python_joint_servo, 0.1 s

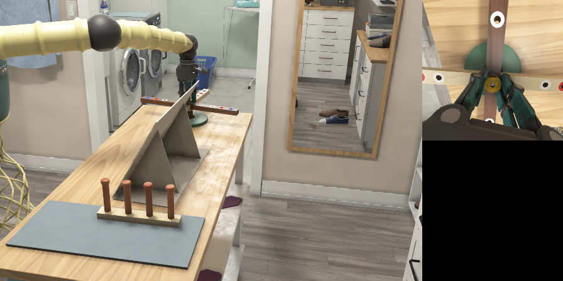R joints 95 -8 69 57 107 75 96, 823 284 100, 1 0 -100, -56 -83 -1, 28. Torso joints 698. Camera 891 -1576 715, 2 92 -40, 100 -1 1
arm.servo_j([1.666, -0.146, 1.199, 0.995, 1.866, 1.301, 1.673])
arm.gripper.move(0.028)
torso.move(0.698)

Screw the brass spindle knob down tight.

arm.servo_j([1.668, -0.147, 1.197, 0.994, 1.872, 1.300, 1.732])
arm.gripper.move(0.002)
